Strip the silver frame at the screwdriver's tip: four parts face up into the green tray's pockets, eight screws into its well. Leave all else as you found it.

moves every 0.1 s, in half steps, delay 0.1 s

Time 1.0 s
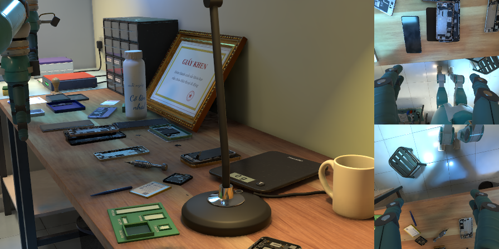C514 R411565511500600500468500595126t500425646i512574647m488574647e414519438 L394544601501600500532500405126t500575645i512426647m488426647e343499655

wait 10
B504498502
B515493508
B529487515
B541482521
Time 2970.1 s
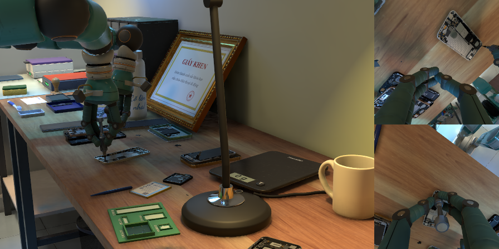C514 R448583541500600500406500535004t500489645i512510646m488511646e447507468 L450583581481595477467471410000t500504645i512496646m488495646e388524608

R502504502498404500500 Lt500499499
R500504502500398500500e501502504
R500504502500398500500
R500504502500396500500
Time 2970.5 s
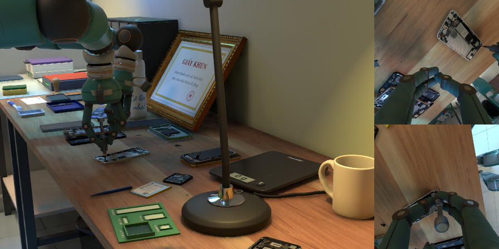C514 R448583542500600500406500465004t500489645i512510646m488511646e447508469 L450583581480595477467471410000t500504644i512496646m488495646e388524608

R500504502500396500500e500504502
R500504502500396500500
R499504504500402500500
R498504502500438500500
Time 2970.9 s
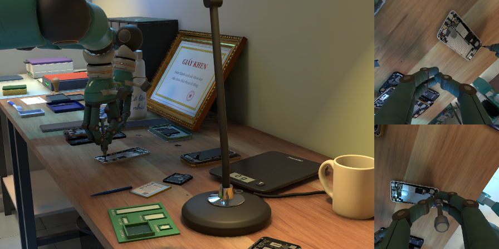C514 R448583542500600500454500411004t500489645i512510646m488511646e447509469 L450583581481595477467471410000t500504644i512496646m488495646e388524609

R500504500498476500500
hold
hold
hold
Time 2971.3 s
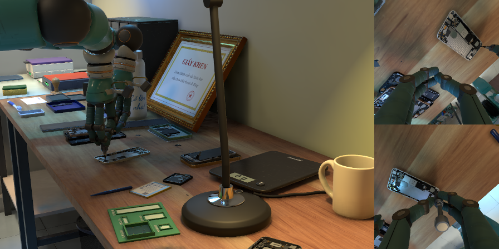C514 R448583543500600500464499407004t500489645i512510646m488511646e447509470 L450583581481595477467471410000t500504644i512496646m488495646e388524609

hold
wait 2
R500500500
R500496500
R500488500e499488496
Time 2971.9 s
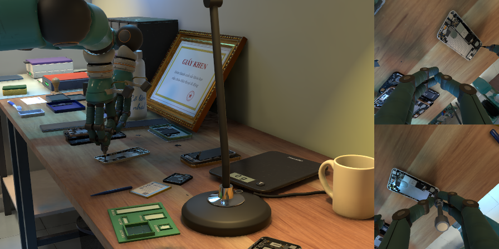C514 R448583542500600499464499407004t500489645i512510646m488511646e447509470 L450583581480595477467471410000t500504644i512496646m488495646e388524608

R500482500502508500500e499486494
R500488498500542500500e499490494
R502494498500580500500i500484493m500482491e499494496
R502500498500598500500
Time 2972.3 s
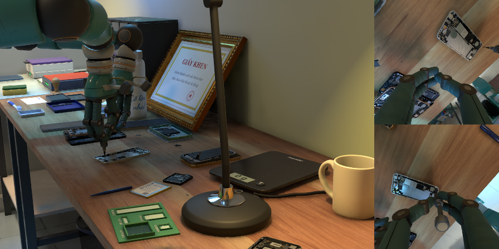C514 R448580542500600500438500422004t500489645i512510646m488511646e447507469 L450582581481595477467471410000t500504644i512496646m488495646e388524609

R501500496500602500500e499496496
R499500496500602500500
R500500498500602500500e499494496
R497502496500602500500
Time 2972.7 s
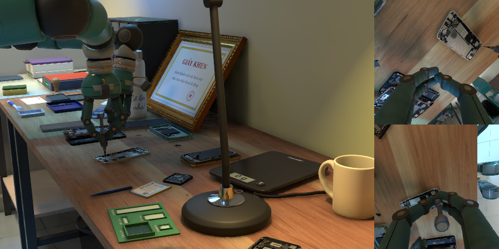C514 R448580541500600500401500485004t500489645i512510646m488511646e447506468 L450583581480595477467471410000t500504644i512496646m488495646e388524608

R498500498500604500500
R498498498500604500500e498490502
R498500498500604500500
R496500501500602500500
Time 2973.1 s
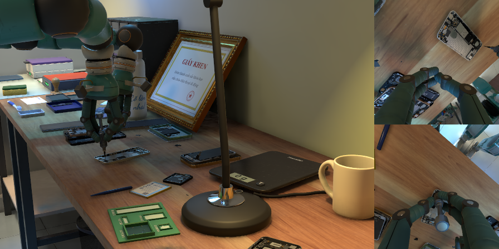C514 R448580541500600500413500549004t500489645i512510646m488511646e447505468 L450582581481595477467471410000t500504644i512496646m488495646e388524608

R496502499500602500500
R498498500500602500500e500494498
R498500500500604500500
R496500503500604500500e499490506
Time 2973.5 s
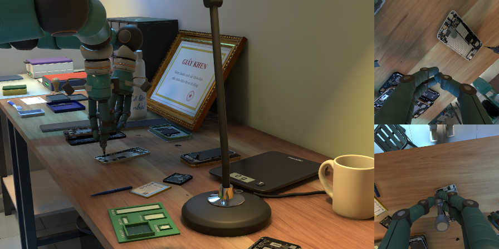C514 R447580541500600500480500598004t500489645i512510646m488511646e447505469 L450583581480595477467471410000t500504644i512496646m488495646e388524608

R496500503500596500500
R498498500500560500500
R500500500500522500500
hold
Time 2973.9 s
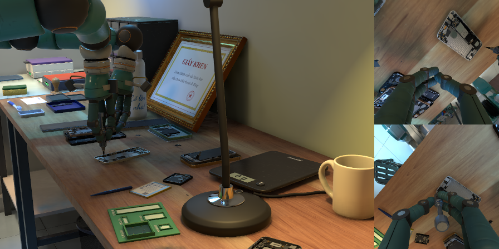C514 R446580541500600499526501597004t500489645i512510646m488511646e447503469 L450583581481595477467471410000t500504644i512496646m488495646e388524608

R500500500
R500500500502506500500
R500500502502544500500
R498500502500582500500
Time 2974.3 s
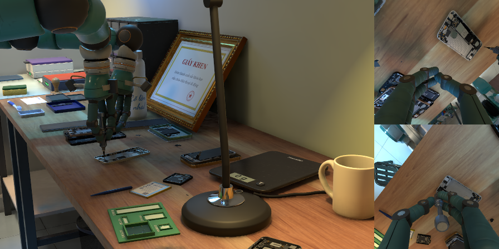C514 R446580541500600500538500592004t500489645i512510646m488511646e447504469 L450583581481595477467471410000t500504644i512496646m488495646e388524608

R498498502500600500500e499490504
R499498504500604500500
R501500504500606500500
R500500502500606500500e499494506
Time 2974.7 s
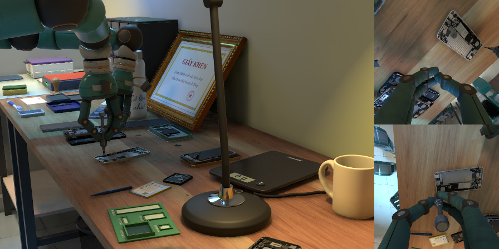C514 R446580542500600500591500541004t500489645i512510646m488511646e447503470 L450583581481595477467471410000t500504644i512496646m488495646e388524609

R502500502500606500500
R503500504500606500500
R502500502500606500500e499492504
R502498502500606500500
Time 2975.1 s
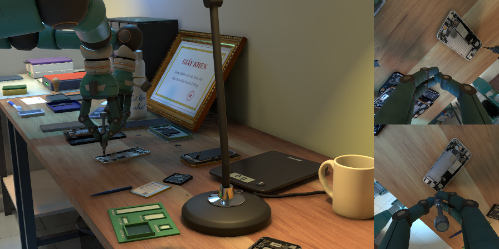C514 R447580543500600499597500475004t500489645i512510646m488511646e447502471 L450583581481595477467471410000t500504644i512496646m488495646e388524609

R504498501502606500500
R504502499500598500500e499492504
R506506499500562500500
R506508499500524500500
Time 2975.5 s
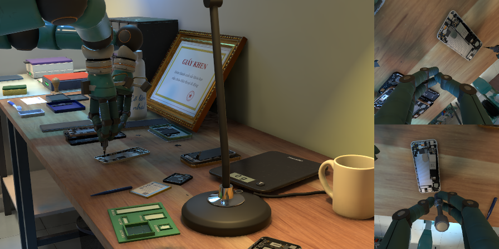C514 R448581543499600500554500416004t500489645i512510646m488511646e446500472 L450583581480595477467471410000t500504644i512496646m488495646e388524609

R504510497
R502510500
hold
R500504500
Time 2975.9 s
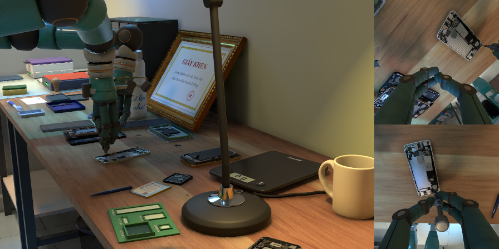C514 R448583543499600500552500414004t500489645i512510646m488511646e446501472 L450583581481595477467471410000t500504644i512496646m488495646e388524609

R500504500
R500504500
hold
hold
R500498500
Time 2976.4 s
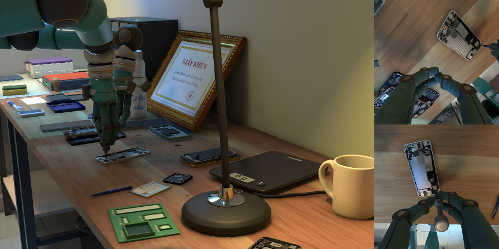C514 R448583543499600500552500415004t500489645i512510646m488511645e446501472 L450583581481595477467471410000t500504644i512496646m488495646e388524609

R500494500
R500494498t500517492i500485493m500484493
Rt500513494i500489495m500487494
hold
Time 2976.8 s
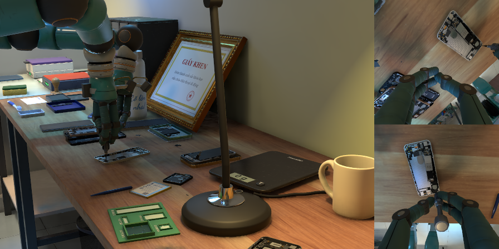C514 R448582542499600500552500415005t500489645i512510646m488511645e446501471 L450583581480595477467471410000t500504644i512496646m488495646e388524609

R500502500
R500504500
R500504500
R500504500
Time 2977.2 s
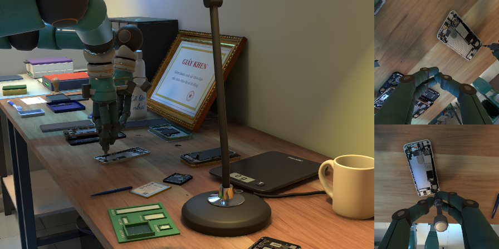C514 R448583542499600500552500415005t500489645i512510646m488511645e446501471 L450583581481595477467471410000t500504644i512496646m488495646e388524609

hold
R500504500t500515493i500488494
Rt500517492i500486494m500485493
Rt500519490i500485493m500484492
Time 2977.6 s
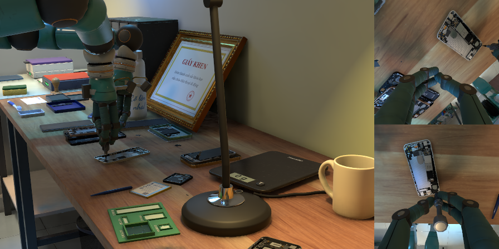C514 R448583542499600500552500415005t500489645i512510646m488511645e446501471 L450583581481595477467471410000t500504644i512496646m488495646e388524609

Rt500520490i500484493m500483492
hold
hold
hold
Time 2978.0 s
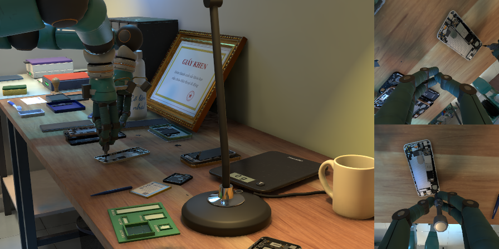C514 R448583542499600500552500415004t500489645i512510646m488511645e446501471 L450583581481595477467471410000t500504644i512496646m488495646e388524609

R500500500
R500496500
R502494500
R502496500
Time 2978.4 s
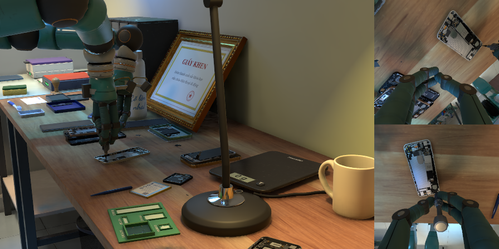C514 R448582542499600500552500415004t500489645i512510646m488511645e446501471 L450583581480595477467471410000t500504644i512496646m488495646e388524609

R500500500
R500504500
R500504500
R500504500
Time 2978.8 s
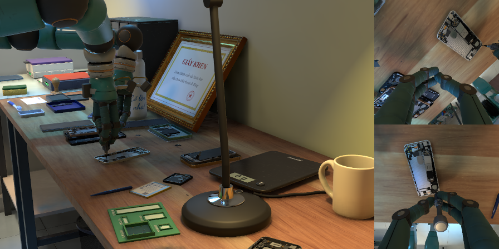C514 R448582542499600500552500415004t500489645i512510646m488511645e446501471 L450583581481595477467471410000t500504644i512496646m488495646e388524609

R500504500
hold
R500504498
hold
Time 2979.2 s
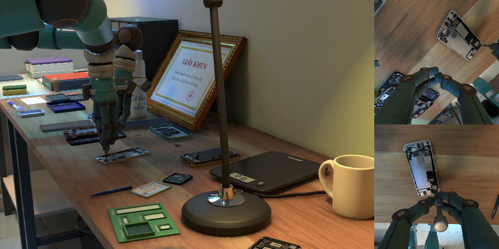C514 R448583542499600500552500415004t500489645i512510646m488511645e446501471 L450583581481595477467471410000t500504644i512496646m488495646e388524609

hold
R500504500
hold
R500500500
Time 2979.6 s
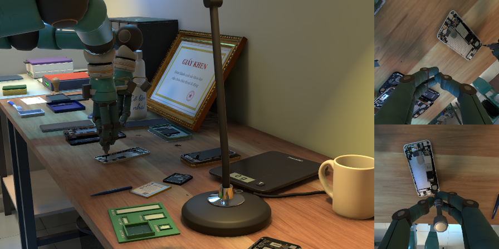C514 R448583542500600500552500415004t500489645i512510646m488511645e447501471 L450583581481595477467471410000t500504644i512496646m488495646e388524609

R500496498
R500496498
hold
hold
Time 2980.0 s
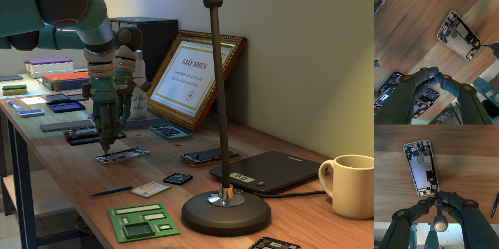C514 R448582542499600500552500415004t500489645i512510646m488511645e446501471 L450583581481595477467471410000t500504644i512496646m488495646e388524609

R500502500
R500504500
R500506500
hold
R500504500
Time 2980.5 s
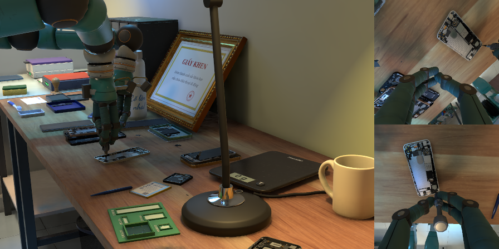C514 R448583542499600500552500415004t500489645i512510646m488511645e447501471 L450583581481595477467471410000t500504644i512496646m488495646e388524609

hold
hold
hold
R498506500500470500500
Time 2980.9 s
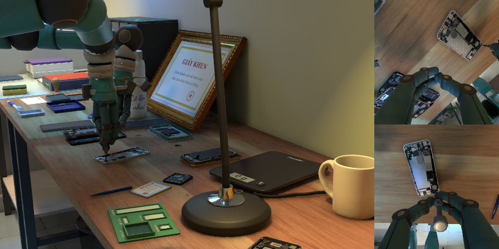C514 R448583542499600500552500415004t500489645i512510646m488511645e447501471 L450583581481595477467471410000t500504644i512496646m488495646e388524609

R498506500500438500500
R496504499500416500500e500504502
R496506499500404500500
R498506498500398500500
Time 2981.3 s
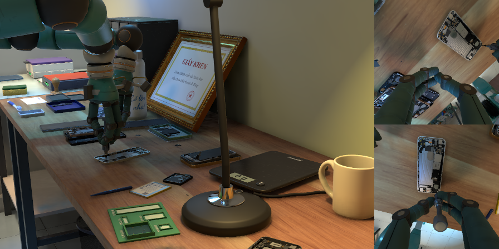C514 R448583542500600500585500447004t500489645i512510646m488511645e447502471 L450582581481595477467471410000t500504644i512496646m488495646e388524608

R498506498500396500500e501508496
R497506496498396500500
R497506496498394500500
R497506496500394500500e501506494
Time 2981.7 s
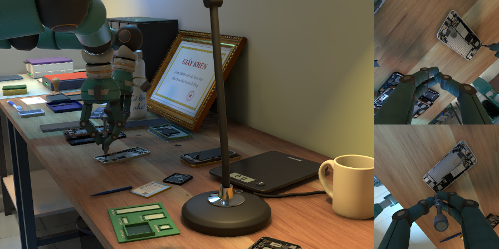C514 R447583542500600500600500510004t500489645i512510646m488511645e447503471 L450583581480595477467471410000t500504644i512496646m488495646e388524608

R499506494500404500500
R499506496498438500500
hold
hold
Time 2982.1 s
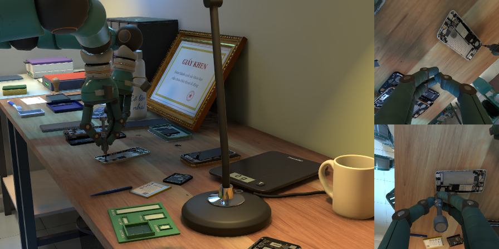C514 R447583541500600500574500567004t500489645i512510646m488511645e447504470 L450583581481595477467471410000t500504644i512496646m488495646e388524608

hold
hold
hold
hold
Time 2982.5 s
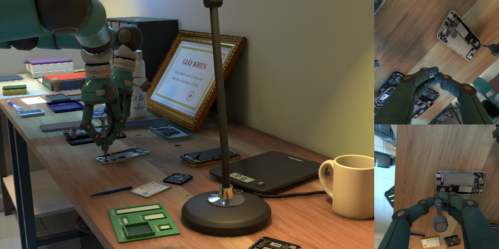C514 R447583542500600500573500569004t500489645i512510646m488511645e447504470 L450583581481595477467471410000t500504644i512496646m488495646e388524608

hold
hold
R500506498500470500500
R499504496500438500500e500500500
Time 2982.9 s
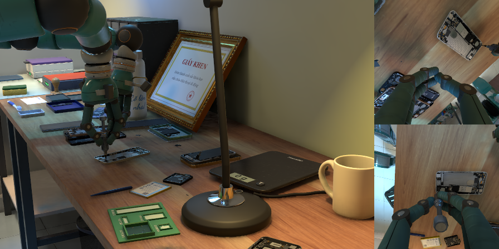C514 R447583542500600500571500570004t500489645i512510646m488511645e447504470 L450583581481595477467471410000t500504644i512496646m488495646e388524608

R499504496500416502500
R500504498498402502500
R502504498498396500500e500502500
R502504498500394500500
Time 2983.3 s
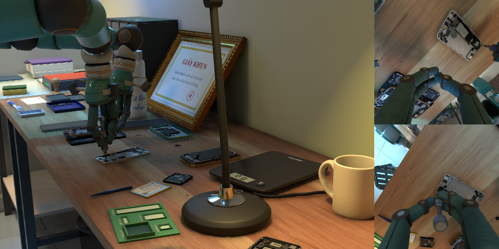C514 R447583541500600500515500599004t500489645i512510646m488511645e447504469 L450583581481595477467471410000t500504644i512496646m488495646e388524608

R501504496500396500500
R501504496498396500500
R504504497498394500500e500502502
R504504499500402500500
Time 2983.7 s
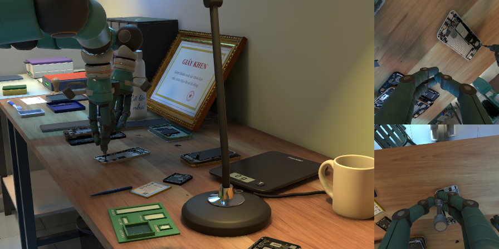C514 R448583541500600500443500582004t500489645i512510646m488511645e447505468 L450583581481595477467471410000t500504644i512496646m488495646e388524608

R502504500500438500500
hold
hold
hold
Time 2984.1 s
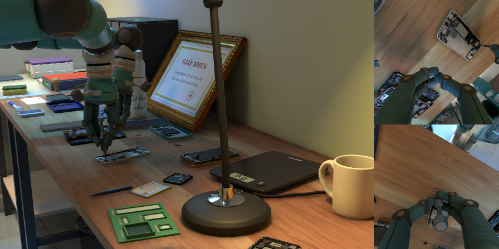C514 R448583541500600500417500555004t500489645i512510646m488511645e447506468 L450583581481595477467471410000t500504644i512496646m488495646e388524608

R500500500
R500496500
R500496500
Rt500517492i500487494m500486494
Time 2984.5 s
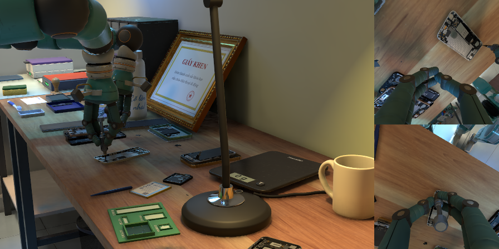C514 R448582540500600500417500555004t500489645i512510646m488511645e447506468 L450583581481595477467471410000t500504644i512496646m488495646e388524608

R498498502500498500500
hold
R498502502500500500500
hold
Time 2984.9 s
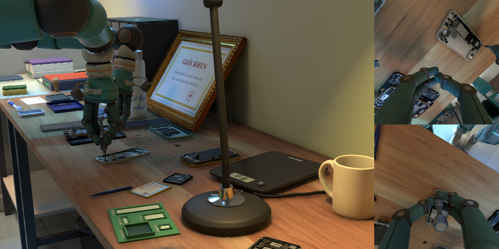C514 R448582541500600500416500555005t500489645i512510646m488511645e447505468 L450583581481595477467471410000t500504644i512496646m488495646e388524608

R500504500
R500504500
R500504500
R500504500
